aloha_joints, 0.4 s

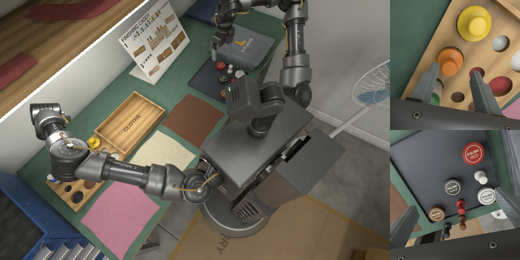R joints -47 143 62 105 -80 32 147, 512 -281 196, 0 0 -100, 10 -100 0, 110. L joints 121 41 -139 61 -77 32 -134, 595 552 98, 0 0 -100, -85 -53 0, 46. Torso joints 589. Base. Camera -48 349 958, 37 -27 -89, -65 -76 -4
[2.109, 0.713, -2.428, 1.058, -1.340, 0.560, -2.341, 0.41, -0.825, 2.503, 1.076, 1.824, -1.397, 0.558, 2.566, 1.00, 0.589, 0.000, 0.000, 0.000]

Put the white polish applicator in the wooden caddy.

[2.190, 0.761, -2.301, 1.459, -1.346, 0.434, -2.207, 0.41, -0.826, 2.503, 1.075, 1.822, -1.397, 0.558, 2.564, 1.00, 0.589, 0.000, 0.000, 0.000]
